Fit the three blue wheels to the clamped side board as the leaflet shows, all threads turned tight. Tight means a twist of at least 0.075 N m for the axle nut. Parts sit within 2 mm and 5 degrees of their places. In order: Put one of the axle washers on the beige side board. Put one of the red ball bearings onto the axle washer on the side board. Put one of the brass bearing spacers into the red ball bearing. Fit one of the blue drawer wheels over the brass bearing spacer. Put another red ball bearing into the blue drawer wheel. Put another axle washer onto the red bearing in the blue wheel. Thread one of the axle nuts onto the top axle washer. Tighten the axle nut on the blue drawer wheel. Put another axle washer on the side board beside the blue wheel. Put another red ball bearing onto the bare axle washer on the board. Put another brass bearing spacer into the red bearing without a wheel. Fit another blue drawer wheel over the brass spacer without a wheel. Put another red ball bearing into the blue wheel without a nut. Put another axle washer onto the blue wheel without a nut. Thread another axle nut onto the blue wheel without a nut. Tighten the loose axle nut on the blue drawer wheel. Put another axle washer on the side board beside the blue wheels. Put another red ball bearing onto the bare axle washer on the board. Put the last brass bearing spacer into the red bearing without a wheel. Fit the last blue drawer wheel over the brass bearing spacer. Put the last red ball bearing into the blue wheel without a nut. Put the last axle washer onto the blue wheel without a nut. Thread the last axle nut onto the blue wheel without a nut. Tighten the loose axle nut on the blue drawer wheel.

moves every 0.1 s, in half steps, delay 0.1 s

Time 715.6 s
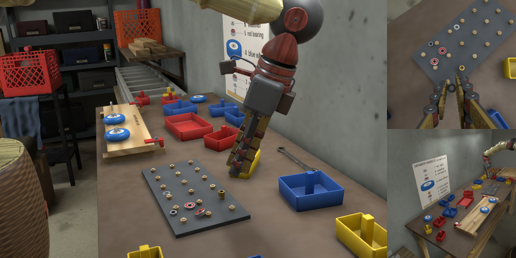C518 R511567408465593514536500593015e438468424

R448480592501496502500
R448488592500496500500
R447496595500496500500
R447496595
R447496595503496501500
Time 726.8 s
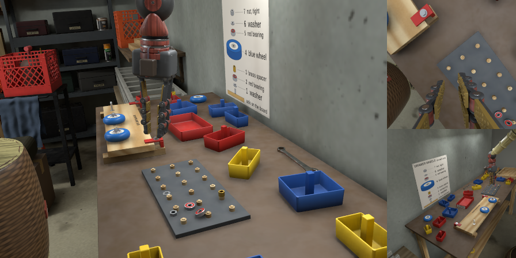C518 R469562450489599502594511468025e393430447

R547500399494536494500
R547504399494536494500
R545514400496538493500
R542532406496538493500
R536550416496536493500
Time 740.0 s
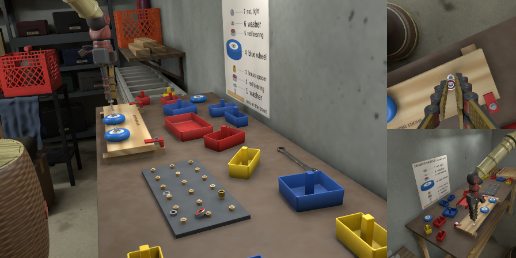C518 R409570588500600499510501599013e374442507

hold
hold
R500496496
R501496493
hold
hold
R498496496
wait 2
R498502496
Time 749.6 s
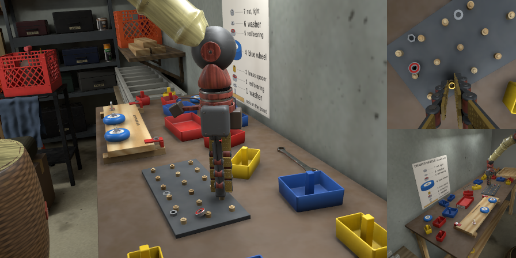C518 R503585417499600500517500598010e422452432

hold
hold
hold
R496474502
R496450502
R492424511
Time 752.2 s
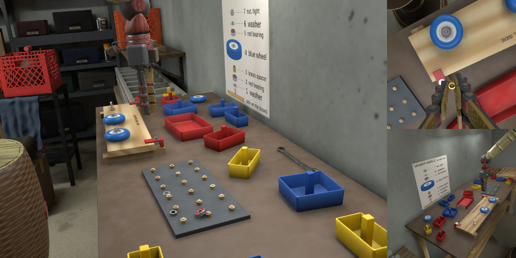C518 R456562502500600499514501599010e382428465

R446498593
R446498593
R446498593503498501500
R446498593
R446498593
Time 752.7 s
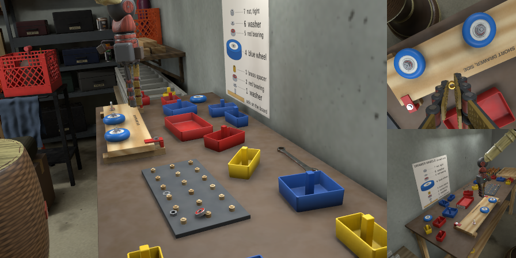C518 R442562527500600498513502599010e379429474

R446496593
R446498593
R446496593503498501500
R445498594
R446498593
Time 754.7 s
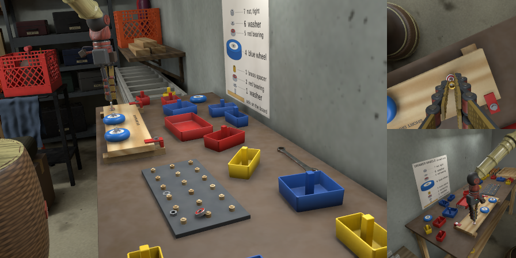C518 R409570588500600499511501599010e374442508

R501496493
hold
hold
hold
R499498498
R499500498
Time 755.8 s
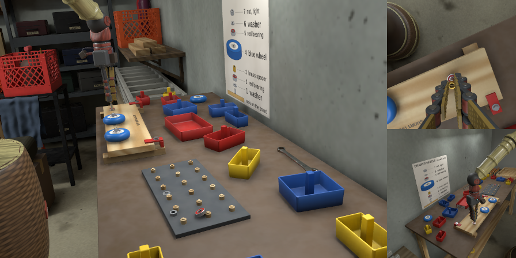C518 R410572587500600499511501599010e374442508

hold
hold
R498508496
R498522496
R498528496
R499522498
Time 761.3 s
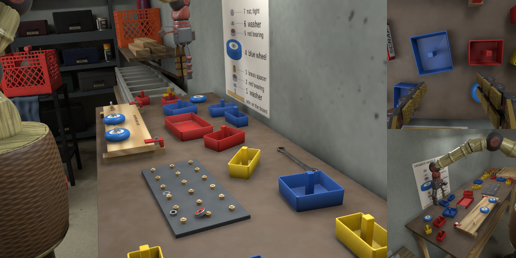C518 R483558612499600499468501595090e409453543

B520549500
B516541500
B513531499
B508519500
B503508500
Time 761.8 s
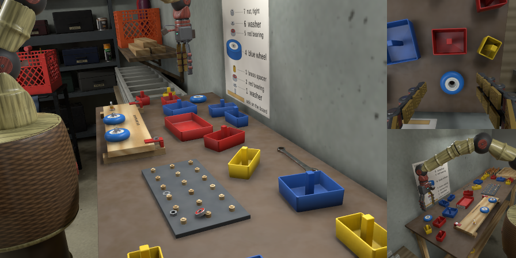C518 R484558635499600499468501595090e409453568

hold
hold
hold
hold
hold
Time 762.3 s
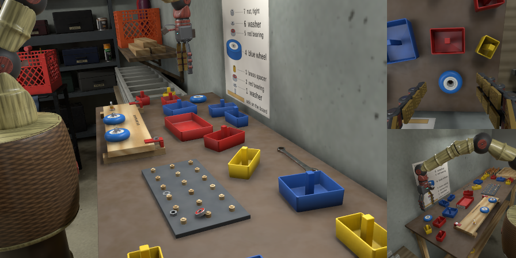C518 R484558636499600499468501595090e409453570

hold
hold
R517496498500492500500
R536500503500482500500
R546520504500474500500
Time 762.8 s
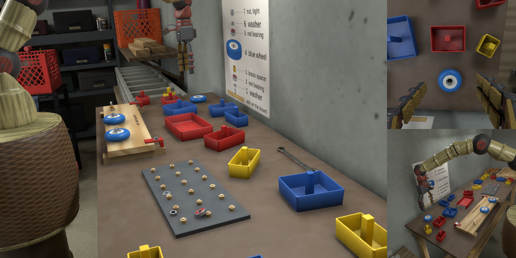C518 R486558636499600499464501593090e410454571

R540540503500470500500
R525552500502468499500
R511552499502472499500
R503542496502478499500
R501528497502486499500
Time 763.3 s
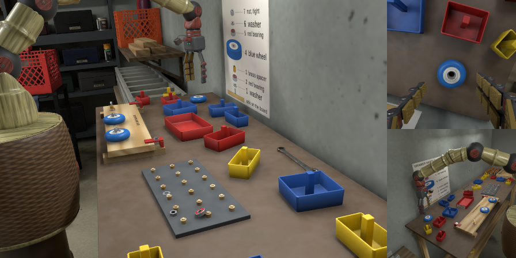C518 R494570637499600499441500581090e417464574

R498514496502492499500
hold
hold
hold
hold
R501512497
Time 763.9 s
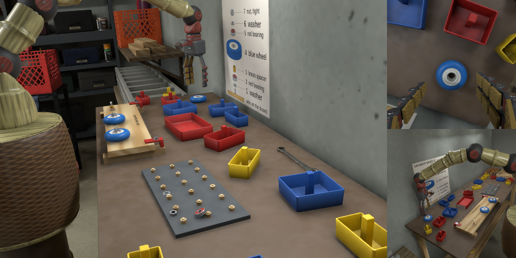C518 R494573637499600500437500577090e418466574

R501528497
R498544496
R498546496
R498542496
R498536496
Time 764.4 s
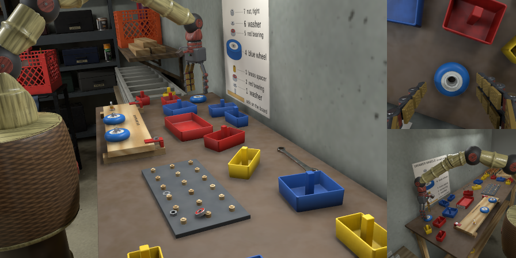C518 R494582637499600500437500578090e420470576

R499528498
R498518496
R498506496
R498500496
hold
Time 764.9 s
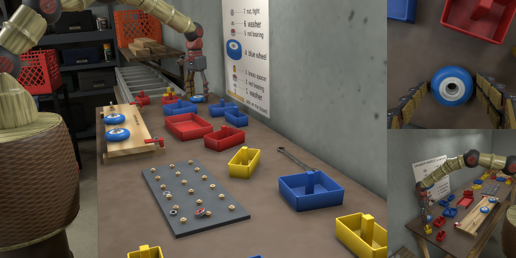C518 R494590637499600500437500578090e421473577

hold
R499496498500500500471
hold
hold
hold
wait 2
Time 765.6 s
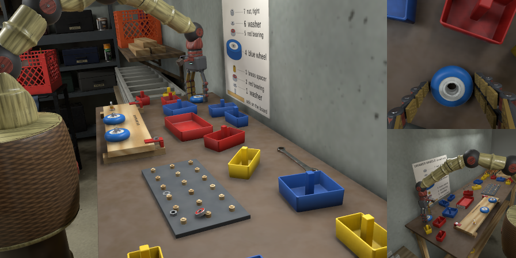C518 R494590637499600500437500578080e421473577

hold
hold
hold
hold
hold
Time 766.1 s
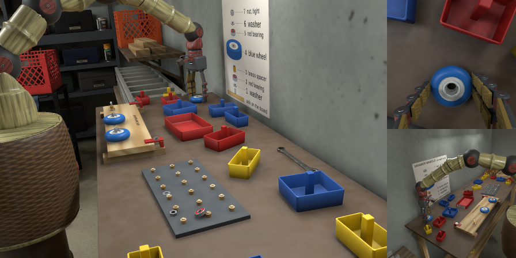C518 R494590637499600500437500578073e421473577

hold
R498476496
R498452496
R499422498
R495408496
R488402491
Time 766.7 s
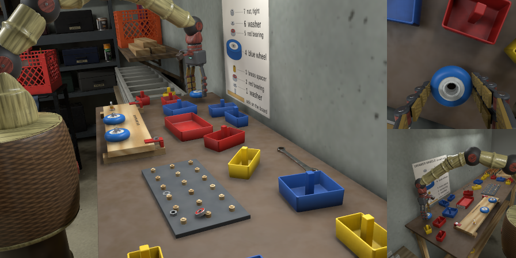C518 R494582637499600500437500578073e419469575

R474406482
R449426469498498501500
R428448455
R413468445498498501500
R409480443498496501500
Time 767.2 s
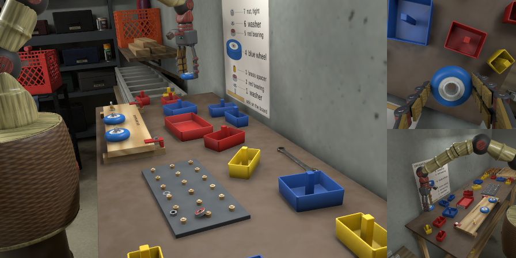C518 R484561632500600500436500577073e409452568

R409492443
R410496445499498503500
R410498445499498503500
R409496443
R409496443500498500500
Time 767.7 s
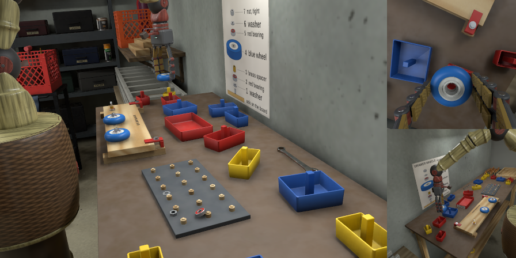C518 R460559617500600499434500575073e392437556

R410496445
R409496443499498503500
R410496445499496503500
R410498445
R410502445498498501500
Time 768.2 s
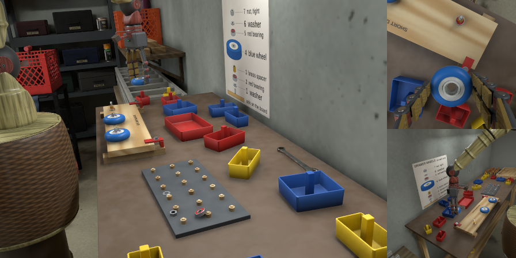C518 R436559603500600500433500574073e375427543

R412508444499498503500
R415516446
R430526456499498503500
R448536467498498501500
R472536483
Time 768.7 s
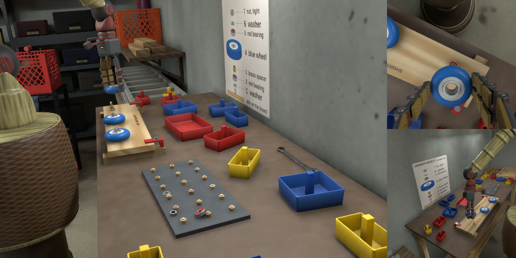C518 R413563590500600500431500573073e361424532

R489530492
R497514495
hold
hold
hold
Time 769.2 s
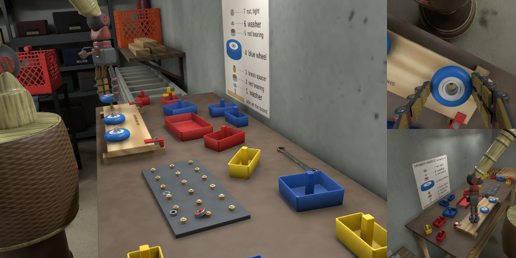C518 R409570588500600499431501572073e362425533

R499508498
R500518500
R499526498
R499528498
R498526496
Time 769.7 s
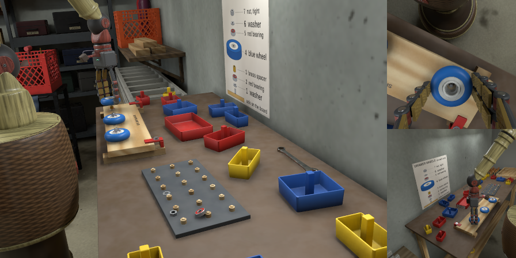C518 R409574588499600499431501572073e364426536

R498522496
R498516496
R498512496
R498506496501498502500
hold
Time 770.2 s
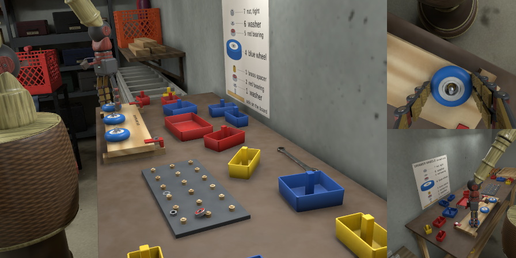C518 R410579588500600499431501572073e367428539

R498502496500500500500
hold
hold
R496500497
R496498497
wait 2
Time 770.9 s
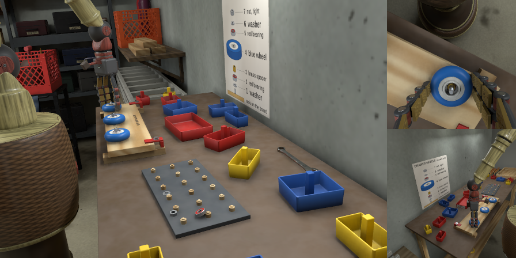C518 R410579588500600499430500572073e367428539

R498496496
hold
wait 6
R498496496500500500512
hold
hold
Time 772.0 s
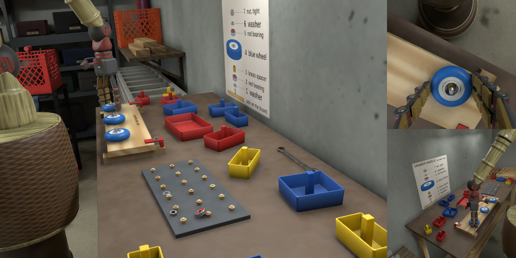C518 R410579588500600499430500572073e367428539

hold
hold
hold
hold
hold
R499476498
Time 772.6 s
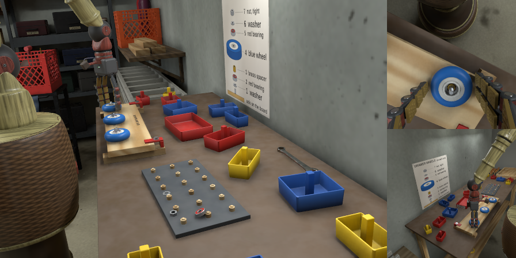C518 R409579587500600499430500572085e367428539

R500452496500500500460
R506432481500504500460
R515428460500510500460
R530442433500514500500
R540464412500514500460
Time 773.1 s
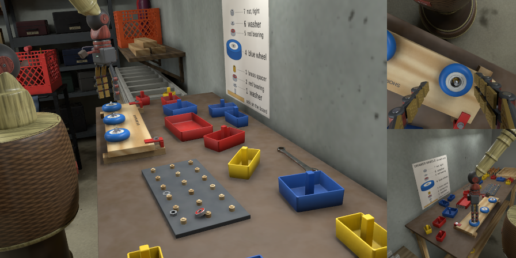C518 R411567584500600500433500574080e360424530

R543482401498514501460
R545490400498514501464
R544496398497514499500
R546498397497514499500
R545498395497514499500
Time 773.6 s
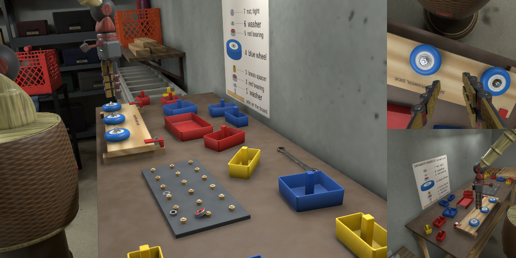C518 R422562559499600501443498582037e356422521

R545498395496514497500
R546498397496514497500
R546498397497514499500
R546498397497514499500
R546500397497514499500
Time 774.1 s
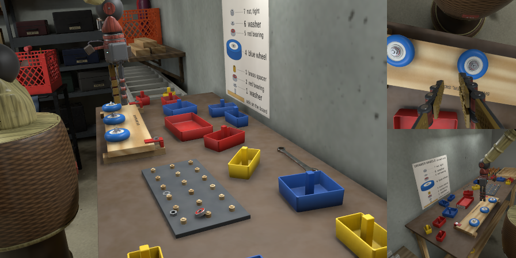C518 R434562533499600501454498589028e359422519

R546500397496514497500
R545498395496514497500
R545498395497514499500
R544500398497514499500
R544500398497516499500
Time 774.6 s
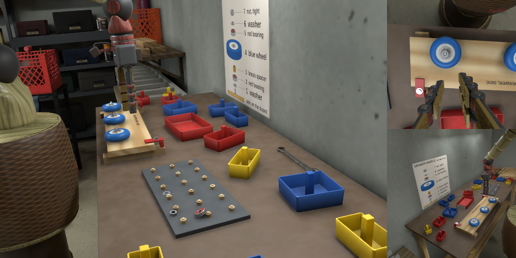C518 R446562506499600502466498594028e368423514

R546498397497514499500
R546498397497514499500
R544500398496514500500
R544500398496514500500
R545498400497514499500
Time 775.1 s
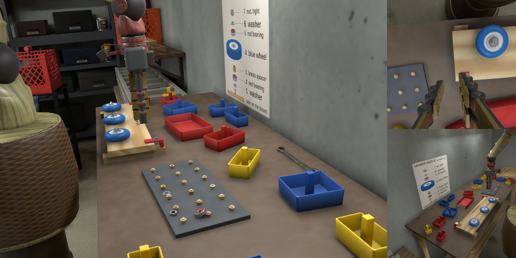C518 R458562479499600501478498598027e381427505

R545498400499514498500
R545498400497514499500
R543498401497514499500
R543498401497514499500
R543498401497514499500
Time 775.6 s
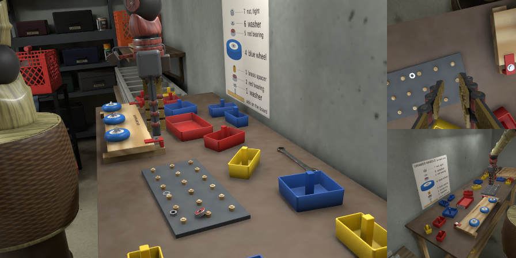C518 R470562452499600502491498600028e394433492

R543500401497514499500
R543498401499514498500
R543500401499514498500
R543504401497514499500
R541514404497514499500
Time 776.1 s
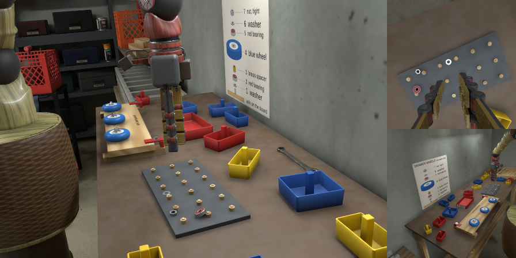C518 R482562425499600502504498600027e405444477

R540532412497514499500
R534548422496514497500
R523564446498512496500
R511566471499510498500
R502556492497506499500
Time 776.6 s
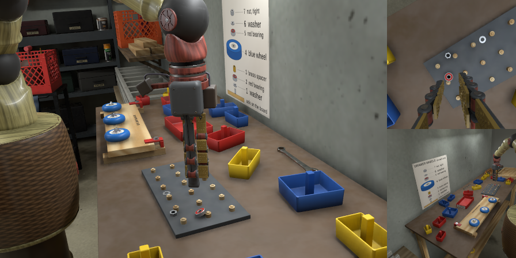C518 R492573403499600501516499599027e416461462

R500538500497504499500
R497516504
R496502502
R498496501499500498500
hold
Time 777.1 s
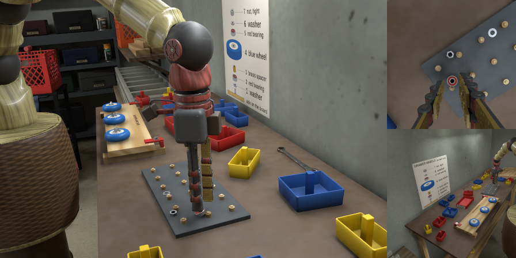C518 R493582402499600501520500598027e418466460

R498498501
R496504502
R496512502
R496516502
R496516502
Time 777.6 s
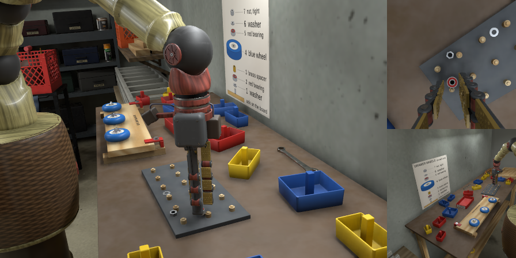C518 R493585402499600500520500598028e419467460

R496512502
R496508502
hold
hold
hold
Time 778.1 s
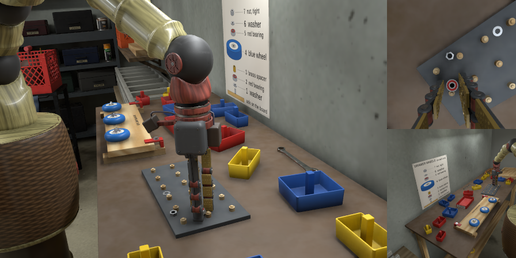C518 R492588402499600500520500598027e419469459

hold
hold
R496496505
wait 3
R498496501500500500491
hold
hold
